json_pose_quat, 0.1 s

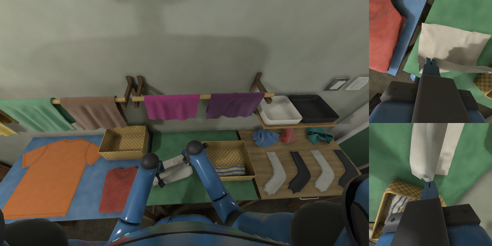R 451 -48 897, 19 7 -98, 74 64 19, 2. L 384 138 892, 12 5 -99, 32 -95 0, 2. Base. Head -3 52. Camera 106 -4 1684, 62 -3 -78, -5 -100 0
{"right": {"position": [0.451, -0.048, 0.897], "rotation": [0.070, 0.416, 0.904, 0.072], "gripper": 0.002}, "left": {"position": [0.384, 0.138, 0.892], "rotation": [0.013, -0.984, -0.163, -0.063], "gripper": 0.002}, "base": [0.000, 0.000, 0.000], "head": [-0.053, 0.900]}

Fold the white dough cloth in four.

{"right": {"position": [0.471, -0.043, 0.890], "gripper": 0.000}, "left": {"position": [0.401, 0.141, 0.885], "rotation": [0.009, -0.984, -0.168, -0.057], "gripper": 0.000}}
